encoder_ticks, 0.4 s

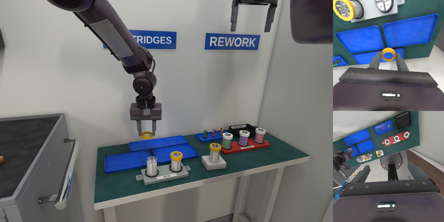R joints 153 -5 -137 100 -25 54 -160, 442 30 496, 0 0 -100, 0 -100 0, 110. L joints 48 72 -85 95 -43 -18 103, 431 389 114, 21 0 -98, 3 100 0, 42. Torso joints 924. Base. Camera -216 367 439, 94 -8 -34, -8 -100 2
3793,1992,492,3185,1758,2665,231,110,2599,2863,1082,3126,1553,1841,3219,42,924,0,0,2048

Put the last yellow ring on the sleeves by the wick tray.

3792,1991,491,3183,1758,2665,230,110,2508,2981,1052,3299,1663,1779,3223,40,924,0,0,2048
